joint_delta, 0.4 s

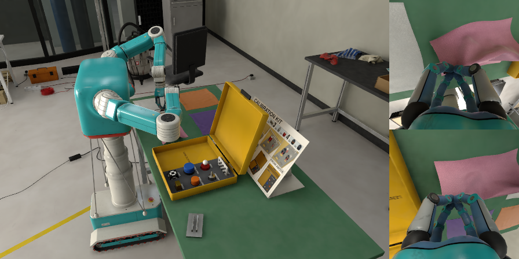R joints 72 64 -64 133 91 -77 33, 331 -164 96, -3 23 -97, 64 75 16, 0, tips 0 -7 120, 5 0 119, 0 7 119, -5 0 119. L joints 109 40 -97 126 -88 52 67, 313 29 98, 2 -23 -97, 78 -61 16, 2, tips 0 7 120, 9 0 120, 0 -8 120, -5 0 119. Torso joints 385. Base. Camera 166 -1473 952, 18 81 -56, 97 -22 -1

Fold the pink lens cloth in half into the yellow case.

R543495521495546466514500t500510494i486500491m500484490r515500490 L528519529495567537466498t500489493i481500488m500518489r516500489 B500500500
